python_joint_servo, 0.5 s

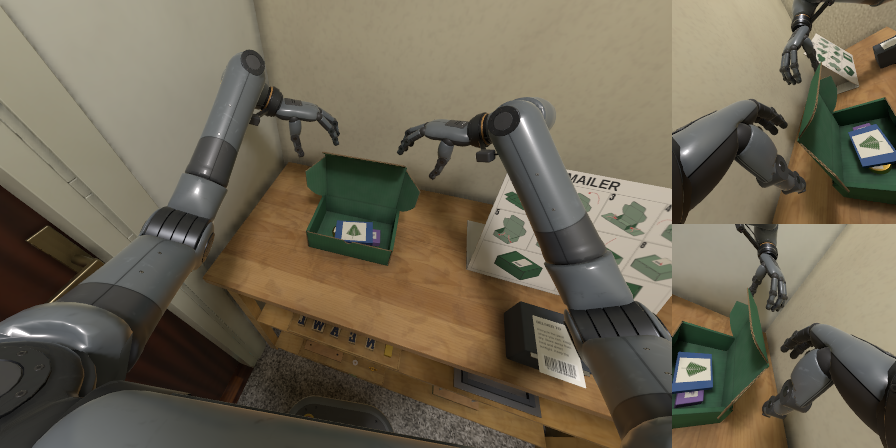R joints 40 35 -15 97 69 -71 -19, 663 -118 244, 16 26 -95, 57 77 30, 81, tips 16 -2 124, 28 95 125, 6 96 125, -17 96 121. L joints 53 25 -3 70 73 -87 -45, 699 142 242, 6 -28 -96, -35 89 -28, 81, tips 17 2 124, 28 -95 125, 6 -96 125, -17 -96 121. Torso joints 686. Base. Head 8 50. Camera 126 11 617, 64 9 -77, 14 -99 0
right.servo_j([0.691, 0.610, -0.260, 1.692, 1.202, -1.232, -0.323])
right.gripper.move(0.081)
right.move_thumb(0.016, -0.002, 0.124)
right.move_index(0.028, 0.095, 0.125)
right.move_middle(0.006, 0.096, 0.125)
right.move_ring(-0.017, 0.096, 0.121)
left.servo_j([0.920, 0.435, -0.060, 1.216, 1.274, -1.525, -0.791])
left.gripper.move(0.081)
left.move_thumb(0.017, 0.002, 0.124)
left.move_index(0.028, -0.095, 0.125)
left.move_middle(0.006, -0.096, 0.125)
left.move_ring(-0.017, -0.096, 0.121)
torso.move(0.686)
base.move(0.000, 0.000, 0.000)
head.move(0.141, 0.874)

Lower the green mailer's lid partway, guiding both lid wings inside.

right.servo_j([0.689, 0.543, -0.366, 1.685, 1.033, -1.210, -0.096])
right.gripper.move(0.068)
right.move_thumb(0.017, 0.003, 0.124)
right.move_index(0.028, 0.091, 0.125)
right.move_middle(0.006, 0.090, 0.125)
right.move_ring(-0.017, 0.091, 0.121)
left.servo_j([0.834, 0.382, -0.136, 1.337, 1.144, -1.467, -0.577])
left.gripper.move(0.070)
left.move_thumb(0.017, -0.001, 0.124)
left.move_index(0.028, -0.092, 0.125)
left.move_middle(0.006, -0.091, 0.125)
left.move_ring(-0.017, -0.091, 0.121)
head.move(0.143, 0.873)
